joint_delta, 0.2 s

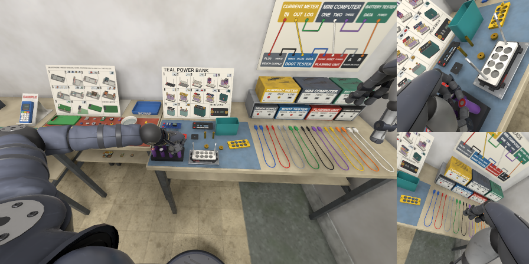R joints 113 53 -69 120 -93 102 -114, 445 -192 440, 0 0 -100, 100 0 0, 96, tips 15 -12 123, 21 106 124, 4 106 125, -13 107 122, -28 104 102. L joints 60 67 -84 117 40 -50 53, 498 263 60, 0 0 -100, -98 22 0, 5, tips 18 -32 106, 18 -60 108, 6 -44 66, -10 -40 59, -21 -40 53. Torso joints 760. Base. Camera 127 28 621, 66 24 -71, 34 -94 0

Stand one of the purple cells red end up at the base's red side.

R501500501499501501499500 L553511493527540463501495t501491495i502510495m500500498r500499498l500500499 T499 B500500500
